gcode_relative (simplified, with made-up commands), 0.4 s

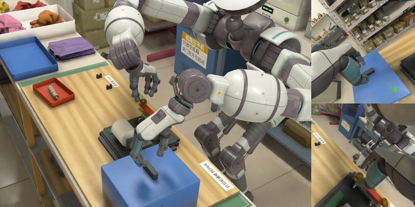R 672 69 1012, -1 0 -100, -95 -31 0, 41, tips 22 27 153, 30 88 155, 6 89 154. L 845 404 1047, 0 0 -100, -100 5 0, 42, tips 21 -26 153, 30 -89 154, 6 -89 154. Base. Camera 1303 1100 1815, -46 -68 -57, -84 54 3

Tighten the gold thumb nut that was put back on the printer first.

T1 G91 G1 X0.6 Y0.0 Z-21.0 A0.0 B0.0 C0.0 S40.4
T2 G91 G1 X0.0 Y0.0 Z0.0 A0.0 B0.0 C0.0 S42.6
